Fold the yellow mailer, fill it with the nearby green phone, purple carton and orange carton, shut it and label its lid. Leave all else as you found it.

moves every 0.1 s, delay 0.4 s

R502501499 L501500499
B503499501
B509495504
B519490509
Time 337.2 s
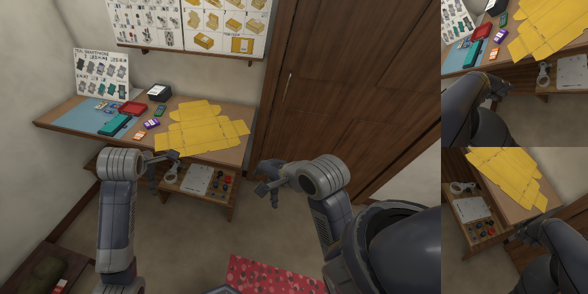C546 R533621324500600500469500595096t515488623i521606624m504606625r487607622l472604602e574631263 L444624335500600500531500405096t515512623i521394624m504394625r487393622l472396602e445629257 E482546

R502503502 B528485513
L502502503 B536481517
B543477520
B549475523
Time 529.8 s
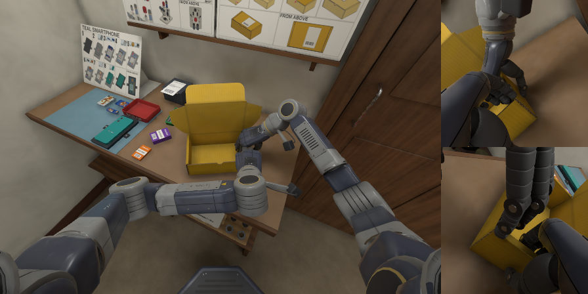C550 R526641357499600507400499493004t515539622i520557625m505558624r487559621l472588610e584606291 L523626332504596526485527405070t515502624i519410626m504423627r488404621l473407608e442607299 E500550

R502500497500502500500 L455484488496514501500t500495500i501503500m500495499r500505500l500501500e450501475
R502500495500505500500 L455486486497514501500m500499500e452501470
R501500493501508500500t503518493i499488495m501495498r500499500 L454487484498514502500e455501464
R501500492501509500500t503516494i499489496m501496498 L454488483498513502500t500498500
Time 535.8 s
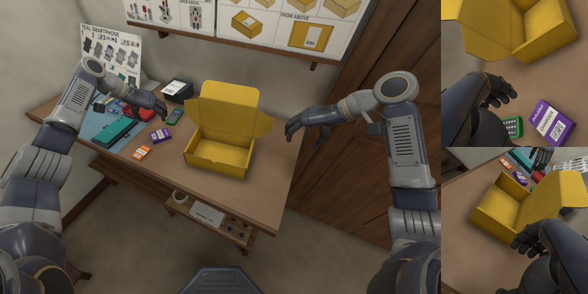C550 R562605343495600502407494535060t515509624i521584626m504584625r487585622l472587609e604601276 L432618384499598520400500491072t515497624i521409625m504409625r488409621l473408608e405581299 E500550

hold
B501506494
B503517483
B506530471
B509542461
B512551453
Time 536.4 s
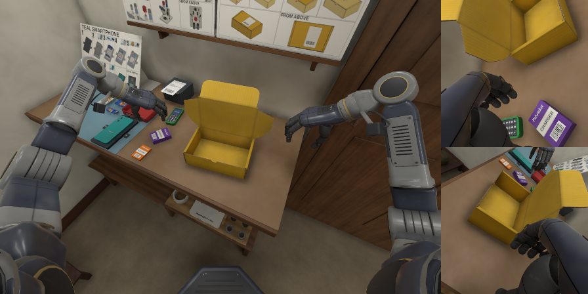C550 R562605343495600502407494535060t515509624i521584626m504584625r487585622l472587609e604601275 L432618384498598520400500491072t515497624i521409625m504409625r488409621l473408608e405581299 E500550

B513556447
B514558444
B514557444
B513553448
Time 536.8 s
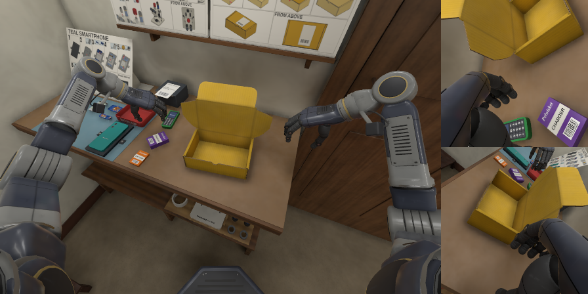C550 R561605343495600502407494535060t515509624i521584626m504584625r487585622l472587609e602601275 L432618384499598520400500491072t515497624i521409625m504409625r488409621l473408608e403581301 E500550

B511547454
B508539463
B506527474
B503514486
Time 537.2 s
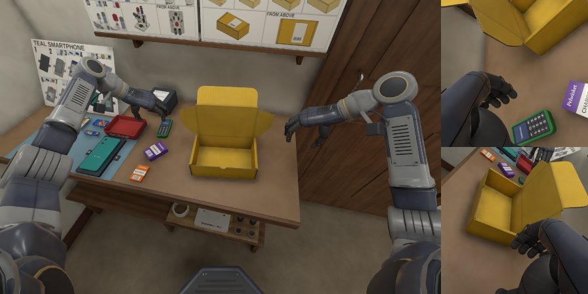C550 R562605344495600502407494535060t515509624i521584626m504584625r487585622l472587609e602601276 L432617384498598521400500491072t515497624i521409625m504409625r488409621l473408608e403580303 E500550

hold
hold
hold
hold
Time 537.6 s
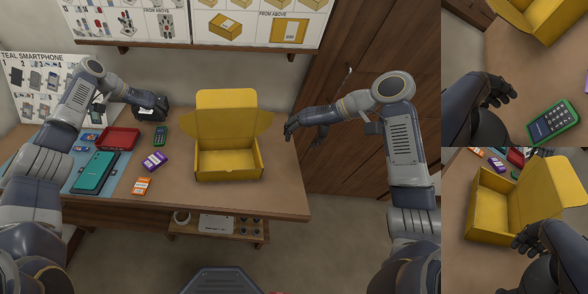C550 R562605344495600502407495535060t515509624i521584626m504584625r487585622l472587609e605601277 L433618384499598520400501491072t515497624i521409625m504409625r488409621l473408608e406580300 E500550

hold
hold
hold
hold
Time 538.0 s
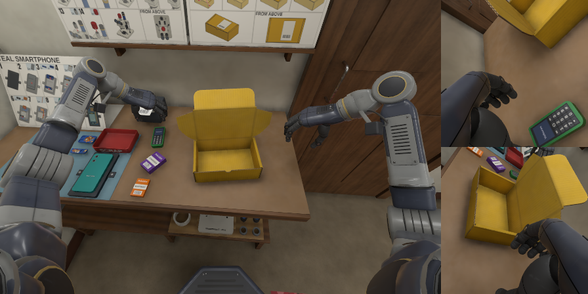C550 R561605344494600502407494535060t515509624i521584626m504584625r487585622l472587609e602601278 L431617385498598520400500491072t515497624i521409625m504409625r488409621l473408608e404580301 E500550

hold
hold
L501521500
L502542500
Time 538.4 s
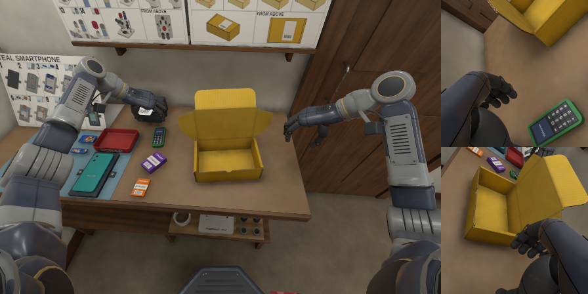C550 R561605344495600502407494535060t515509624i521584626m504584625r487585622l472587609e603601277 L432618385498598520400500491072t515497624i521409625m504409625r488409621l473408608e405580300 E500550

L502547500
L501541500501500501500
L501531498
L500521498
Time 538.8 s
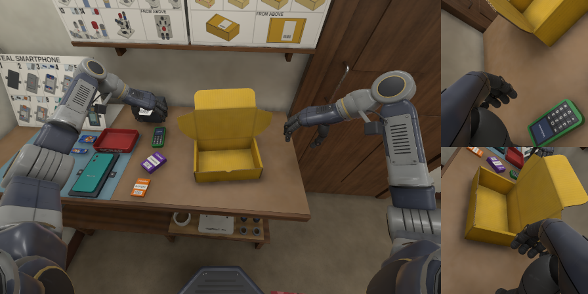C550 R561605344495600502407494535060t515509624i521584626m504584625r487585622l472587609e603601278 L432624385499598520400500491072t515497624i521409625m504409625r488409621l473408608e406584300 E500550

L500510499
L500503499
hold
Lt500495500i500505500m500504500r500505500l500504501
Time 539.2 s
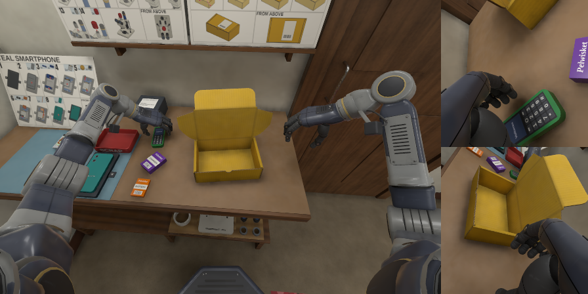C550 R561605344495600502407494535060t515509624i521584626m504584625r487585622l472587609e603601277 L432641385498598521400500491072t515497624i521409625m504409625r488409621l473408608e409590299 E500550

Lt500494500m500505500l500505501
Lt500494500i500506500m500505500r500506500l500505501
Lt500495500i500506500m500505500r500505500l499501499
Lt500495500i500506500m500505500r500505500l499498499
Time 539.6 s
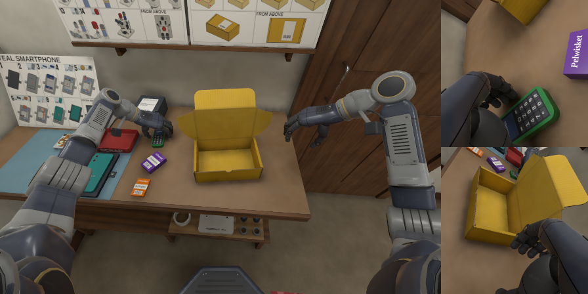C550 R561605344495600502407494535060t515509624i521584626m504584625r487585622l472587609e603601278 L432642385498598521400500491071t515496624i521410625m504410625r488410621l473409609e410590300 E500550

Lt500496500i500506500m500505500r500505500l499497498
Lt500496500i500506500m500505500r500505500l499497498
Lt500496500i500506500m500505500r500505500l499497498
Lt500496500m500505500r500505500l499492498
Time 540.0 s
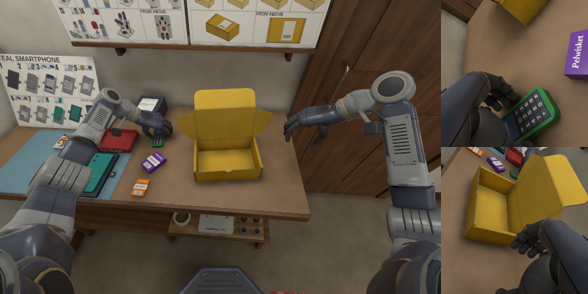C550 R561605344495600502407494535060t515509624i521584626m504584625r487585622l472587609e603601277 L433642385498598521400500491058t515489624i521414625m504417625r488417621l473417611e410590300 E500550

Lt500496500i500506500m500505500r500505500
Lt500501500m500501500r500505500
Lr500499500
Li500505500r500499500
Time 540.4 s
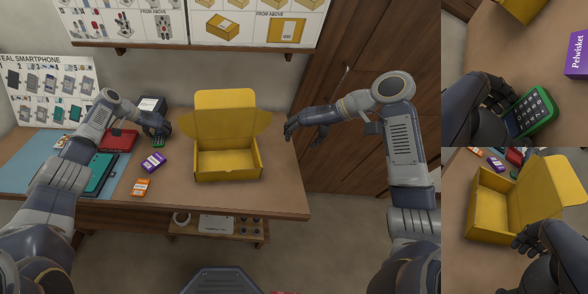C550 R561605344495600502407494535060t515509624i521584626m504584625r487585622l472587609e603601278 L433642385498598521400500491050t515485624i521417625m504423626r488424621l473416611e410590300 E500550

hold
hold
L499501498i500505500
hold
hold
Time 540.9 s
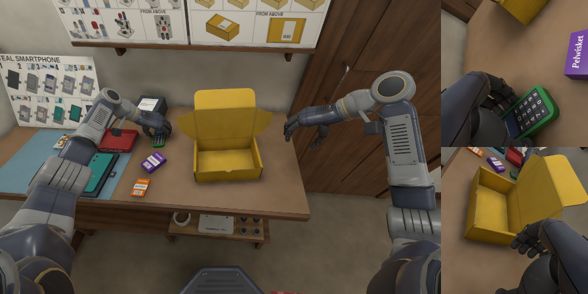C550 R561605344495600502407494535060t515509624i521584626m504584625r487585622l472587609e603601278 L433642385498598521400500491049t515486624i521422625m504423626r488425621l472410609e410590300 E500550

Li501505500
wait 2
Li500506500
hold
Lt500498500i500501500m500501500
Lt500492499i500504499m500503499r500501500
Lt501485498i500508498m500504499
Lt501482497i500511498m500505498r500502500l500501500
Lt501484498
Li500512498m500507498r500502500
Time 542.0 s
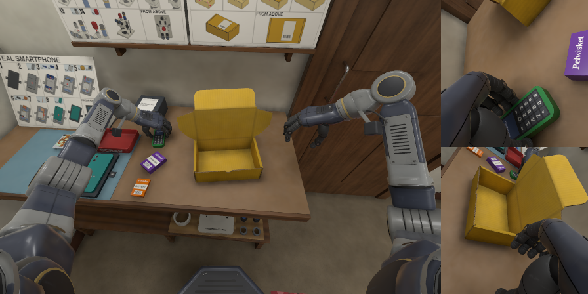C550 R561605344495600502407494535060t515509624i521584626m504584625r487585622l472587609e603601278 L433642385498598521400500490047t515486624i521424626m504424626r488425621l472410609e410590300 E500550

Lt500484498m500507499l500501500
Lr500502500l500502501
L499497498
L499478498e494490501
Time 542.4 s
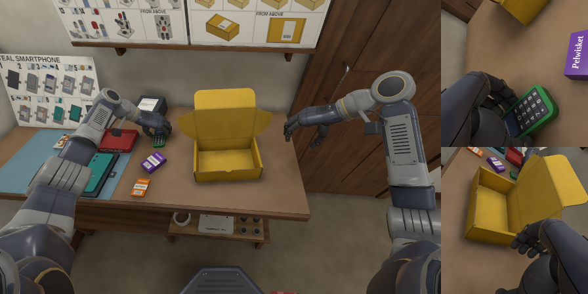C550 R561605344495600502407494535060t515509624i521584626m504584625r487585622l472587609e603601278 L433642385498598521400500490044t516483624i521424625m504424625r488426622l473411609e410590300 E500550

L500457498t500483497i500510498m500506499r500502499l500499500e490484501
L500452491e486487497
L502459482
L502472470
L503484459
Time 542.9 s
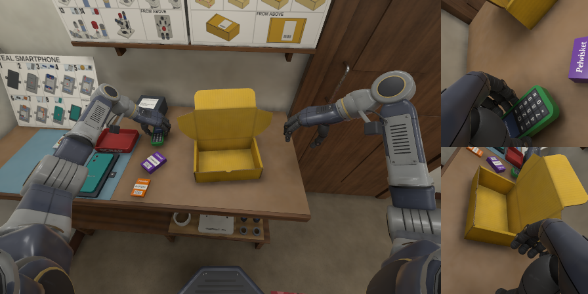C550 R561605344495600502407494535060t515509624i521584626m504584625r487585622l472587609e603601277 L432633385498598521400500491044t515484624i521425625m504425625r488427622l473412610e407587299 E500550

L503491451e480521466
L504494447e482520464
L505495446e487520464
L506495449499501499500e492519467
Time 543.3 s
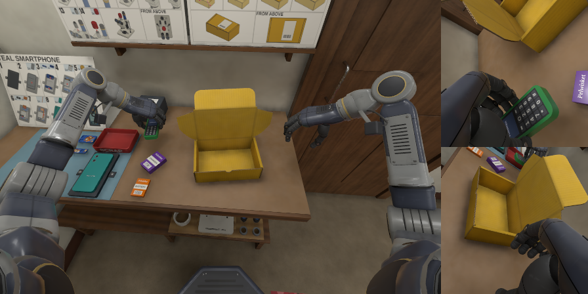C550 R561605344495600502407494535060t515509624i521584626m504584625r487585622l472587609e603601277 L433620373497598521400499490044t515484624i521425625m504425626r488428621l473412610e398590290 E500550

L510496455e496516473
L517497463e499514480
L525497473
L532498483
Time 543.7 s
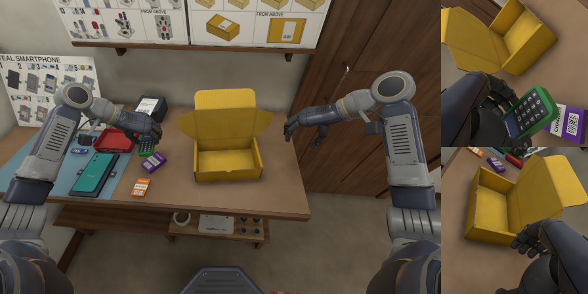C550 R561605344495600502407494535060t515509624i521584626m504584625r487585622l472587609e603601278 L436618350498598522400500491044t515484624i521425625m504425626r488428621l473412610e392599274 E500550

L541499493
L547499501
L550500506500501500500e513495528
L552500508e515493530
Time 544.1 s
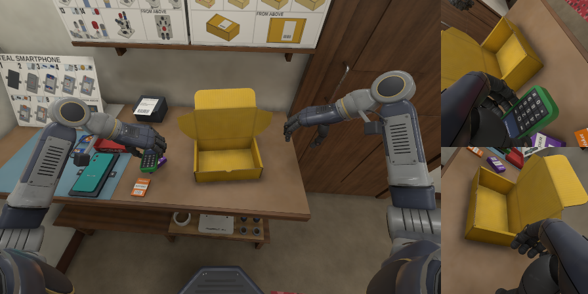C550 R561605344495600502407494535060t515509624i521584626m504584625r487585622l472587609e603601278 L446616338498598521400500491044t515484624i521425625m504425626r488428621l473412610e393604269 E500550

L552499508e520494531
L552500508e523494531
L552500508e525492530
L551500508e528491529
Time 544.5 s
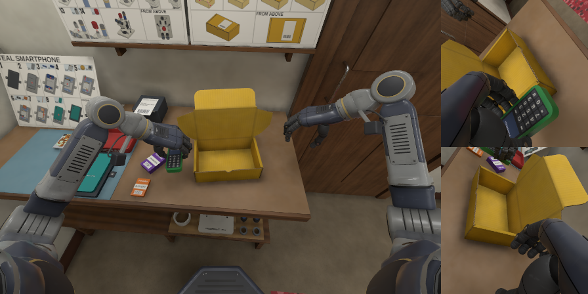C550 R561605344495600502407494535060t515509624i521584626m504584625r487585622l472587609e603601278 L468617340498598521400499492044t515484624i521425625m504425626r488428621l473412610e399603280 E500550

L551499508e530491528
L550501509e532491526
L545509513m501506498r500499501l500498499e532494520
L537516515e528498513
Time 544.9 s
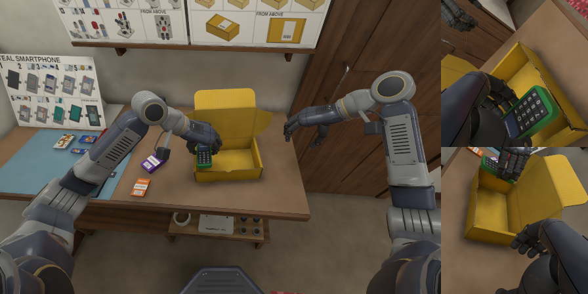C550 R561605344495600502407494535060t515509624i521584626m504584625r487585622l472587609e603601277 L491617344498598520400499492044t515484624i521425625m504425626r488428621l473412610e410599294 E500550

L520511510
L505503503r500501500
hold
hold
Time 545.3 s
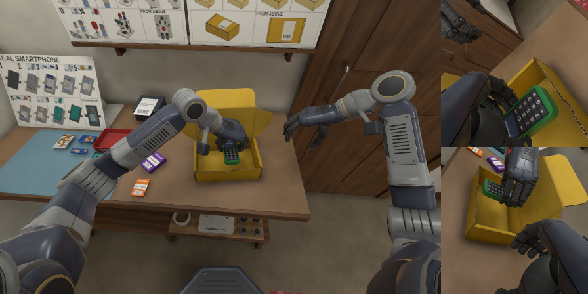C550 R561605344495600502407494535060t515509624i521584626m504584625r487585622l472587609e603601277 L511621349498598520400499492044t515484624i521425625m504425626r488427621l473413610e424596303 E500550

hold
hold
L498500500
L497500501
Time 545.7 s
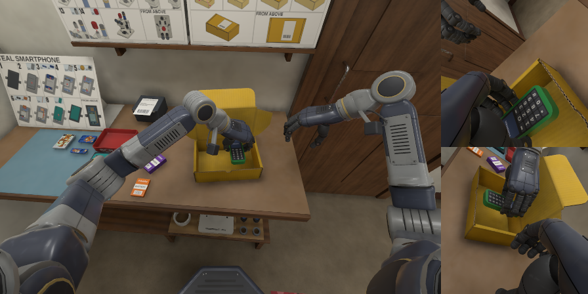C550 R561605344495600502407494535060t515509624i521584626m504584625r487585622l472587609e603601277 L513622350498598521400500492044t515484624i521425625m505425625r488427622l473413610e425596304 E500550

L497499500
hold
hold
L499502499
L499517500
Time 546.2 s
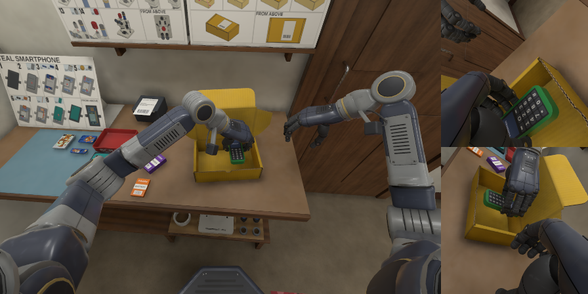C550 R561605344495600502407494535060t515509624i521584626m504584625r487585622l472587609e603601277 L513622351498598521400500492044t515484624i521425625m505425625r488427622l473413610e425596304 E500550

L498532501
L498537501t502483497r500501500
L498533500
L499524499
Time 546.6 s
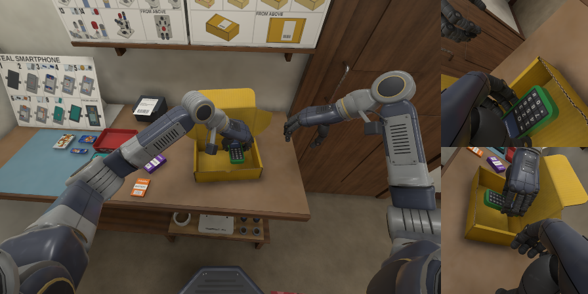C550 R561605344495600502407494535060t515509624i521584626m504584625r487585622l472587609e603601277 L512623351498598521400500492044t515484624i521425625m505425625r488427622l473413610e425598303 E500550

L499515499t501487498i500508499m500504499l499498499
L500507499t500496500i500503500m500501500l500499500
L499502499t499501500i500499500m500499500r500499500
Lt499502500i500498500m500498500r500497500l500497499
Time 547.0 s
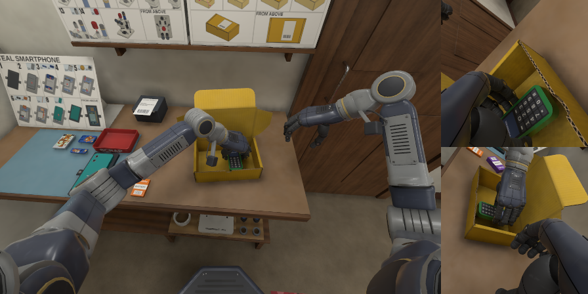C550 R561605344495600502407494535060t515509624i521584626m504584625r487585622l472587609e603601277 L512639351498598520400500492044t516484624i521425625m505425625r488428622l473413610e425605298 E500550

Lt500503500i500496500m500496500r500495500l500496499
Lt500504500i500495500m500495500r500495500l500496498
Lt500507500i500490500m500492500r500488500l499492497
Lt499504500i500488500r500490500l499494498
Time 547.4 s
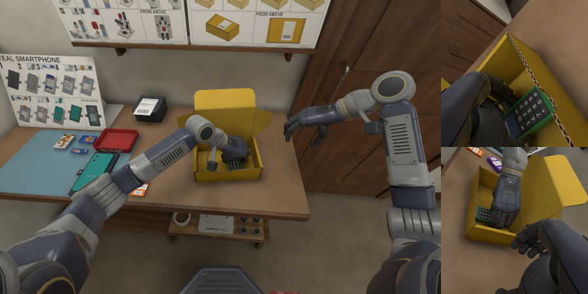C550 R561605344495600502407494535060t515509624i521584626m504584625r487585622l472587609e603601278 L512642352498598521400500492047t516486625i521424625m505424626r488428621l473413610e425606297 E500550

Li500489500l499496499
Li500492500l499500500
Li500494500l500503501
Li500496500l500504501
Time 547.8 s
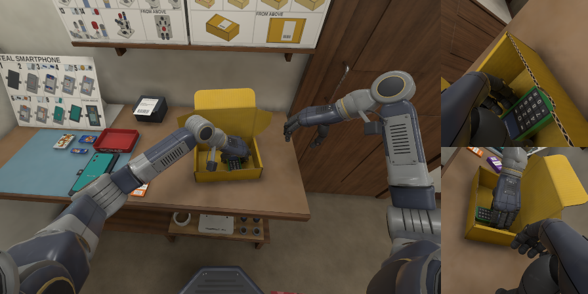C550 R561605344495600502407494535060t515509624i521584626m504584625r487585622l472587609e603601278 L512642352499598521400500492058t516491625i521419625m504417626r488418621l473409609e425606297 E500550

Li500498500l500504501
Li501500500
hold
L500496499i501501500e499495504
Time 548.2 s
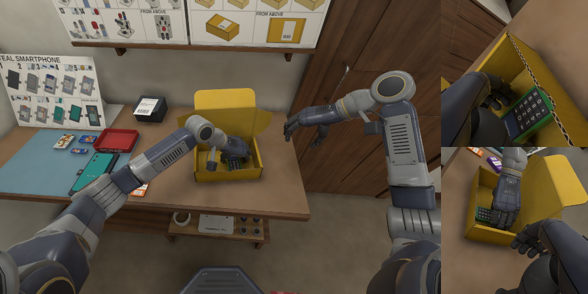C550 R561605344495600502407494535060t515509624i521584626m504584625r487585622l472587609e603601278 L512642352499598521400500492064t515492625i521411625m504415625r488414621l472411609e425606297 E500550

L500477498i501502500e498487509
L499455497i500503500e497481513
L495450490e494481511
L488455484500501500500t500505500i499497500m500495500r500495500l500496499
L475467482501504500500t500508500i500493500m500492500r500492500l500493498
L462479484501507500500
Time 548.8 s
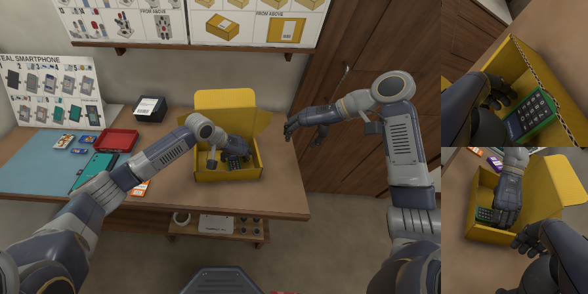C550 R561605344495600502407494535060t515509624i521584626m504584625r487585622l472587609e603601277 L512635351498598521400500492064t515492625i522412625m504415625r488414621l472412609e424601300 E500550

L452489492501512499500
L446495501502515499500i500499500
L444498505502517499500e474499483
L444498505502517499500e476496485
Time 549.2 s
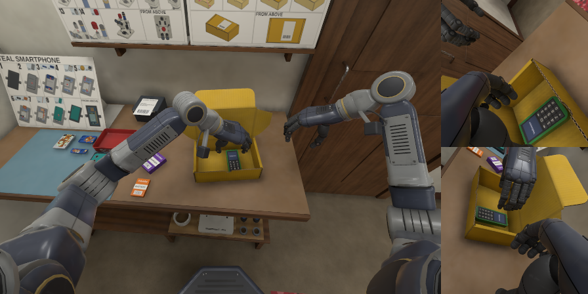C550 R561605344495600502407494535060t515509624i521584626m504584625r487585622l472587609e603601277 L504618345499597522400500496074t515498625i521408625m504409626r488408621l472406608e416598299 E500550

L444498505503517500500e481495488
L444497506503517500500e483493490
L444498506503517499500e485490493
L444498506502517499500e487488496
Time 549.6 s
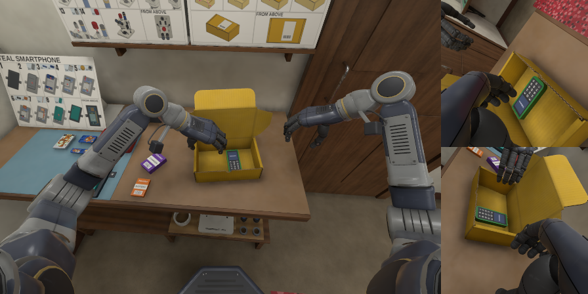C550 R561605344495600502407494535060t515509624i521584626m504584625r487585622l472587609e603601278 L481615346506597525402502519078t515500625i521406625m504407625r488406621l472405607e404598290 E500550

L444498505502517500500e488485498
L446500505503516500500e487480500
L456510504502513500500e488482499
L469519503501509500500e494491499
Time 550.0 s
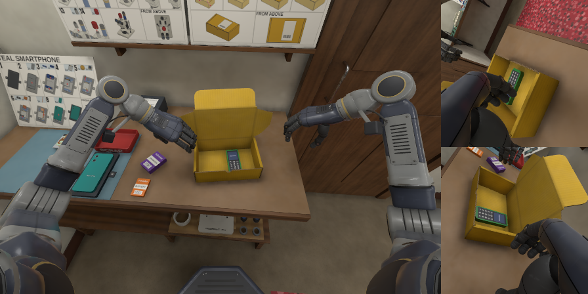C550 R561605344495600502407494535060t515509624i521584626m504584625r487585622l472587609e603601278 L457614348515595527410501544078t515500625i521406625m504407625r488406621l472405607e398595287 E500550

L484514501501505500500
hold
hold
hold
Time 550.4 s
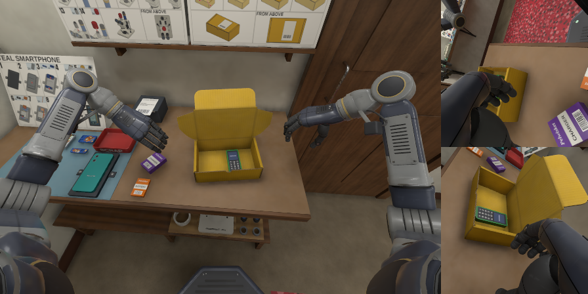C550 R561605344495600502407494535060t515509624i521584626m504584625r487585622l472587609e603601278 L436616350521594526422500562078t515500625i521406625m504407625r488406621l472405607e393588286 E500550

L500500499
L500503499
L502520499
L504537498
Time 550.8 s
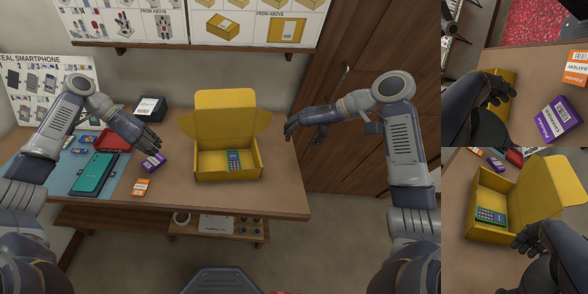C550 R561605344495600502407494535060t515509624i521584626m504584625r487585622l472587609e603601278 L434619351522594526424500565078t515500625i521406625m504407625r488406621l472405607e393588286 E500550

L503541498
L501537499e505512496
L501528499e504507498
L500519499e504505499
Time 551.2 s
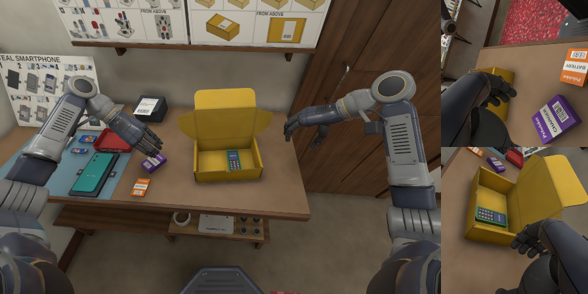C550 R561605344495600502407494535060t515509624i521584626m504584625r487585622l472587609e603601278 L435625351522594526424500565078t515500625i521406625m504407625r488406621l472405607e394593284 E500550

L500509499
hold
L500500499
Lt500496500i500506500m500505500r500506500l500504502
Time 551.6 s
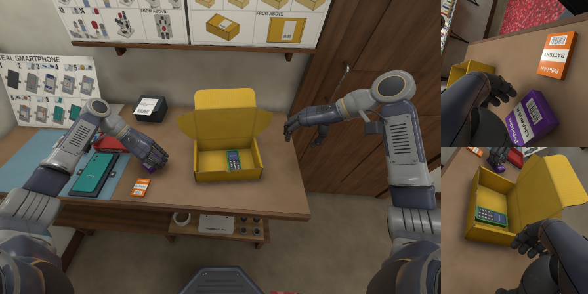C550 R561605344495600502407494535060t515509624i521584626m504584625r487585622l472587609e603601277 L435640350522594526424500565078t515500625i521406625m504407625r488406621l472405607e396597283 E500550

L500499499
Lt500496500i500506500m500505500r500506500l500504501
Lt500496500i500506500m500505500r500506500l500507501
Lt500496500i500506500m500505500r500505500l500507501
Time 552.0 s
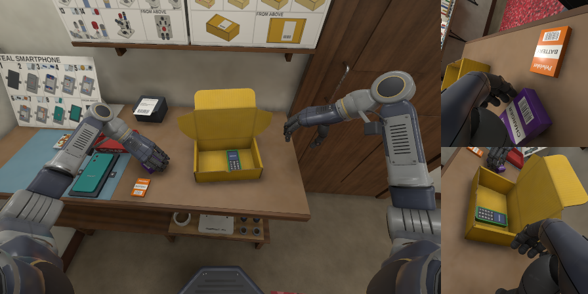C550 R561605344495600502407494535060t515509624i521584626m504584625r487585622l472587609e603601277 L435642350522594526424500565077t515499625i521408625m504408626r488407621l472406607e396598283 E500550

Lt500496500i500505500m500505500r500505500l500506500
Lt500496500i500505500m500505500r500505500l500505500
Lt500496500i500505500m499505500r500505500l500504500
Lt500496500i500505500m499505500r500505500l500505500
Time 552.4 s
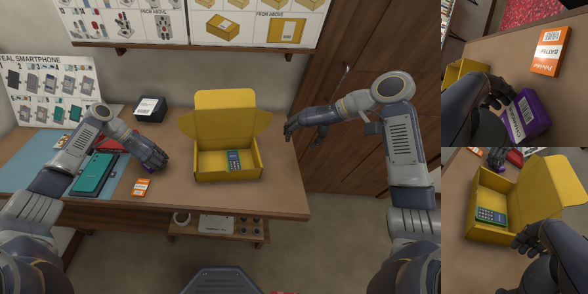C550 R561605344495600502407494535060t515509624i521584626m504584625r487585622l472587609e603601277 L435642350522594526424500565063t515494625i521416625m504415626r488416621l472414609e396598283 E500550

Lt500496500i500505500m500505500r500505500l500505500
Lt500501500i500499500m500505500r500505500l500505500
Lt500499500i500501500m500501500r500505500
Lt500491499i500503499m500501499r500500501
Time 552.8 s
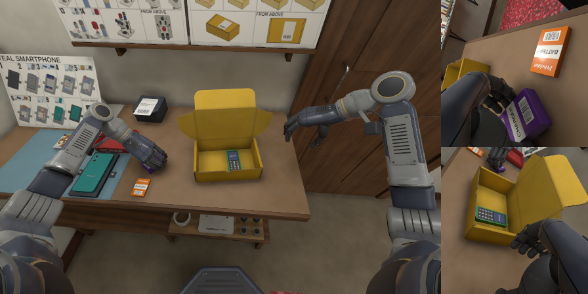C550 R561605344495600502407494535060t515509624i521584626m504584625r487585622l472587609e603601277 L435642350522594526424500565054t515490625i521422625m504421626r488422621l472421609e396598283 E500550

Lt501483498i500507499m500502499r500501500
Lt501481498i500509499m500505499r500503499
hold
Lt500482498i499511499m500507499l500502500
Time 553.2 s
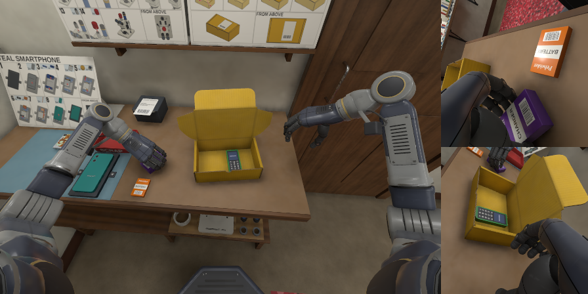C550 R561605344495600502407494535060t515509624i521584626m504584625r487585622l472587609e603601277 L435642350522594526424500565052t515491625i521423625m504423626r488425622l472425609e396598283 E500550

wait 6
L501477499
L502456499500499500500
L506453498500497500500e493485504
L513461497500495500500t499481497m501506498e495489503
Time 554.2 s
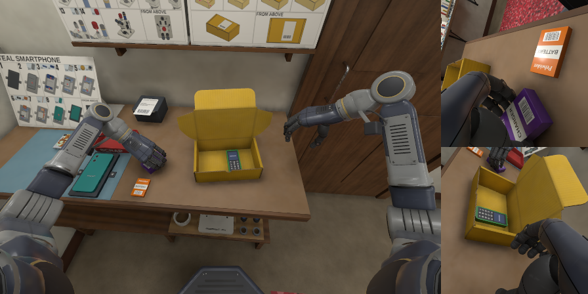C550 R561605344495600502407494535060t515509624i521584626m504584625r487585622l472587609e603601278 L435642350522594526424500565050t516489624i521424625m503424626r487425621l472427609e396598283 E500550

L525473496500491500500e499498500
L535484496500486500500
L541492496500484500500
L544495495500483499500
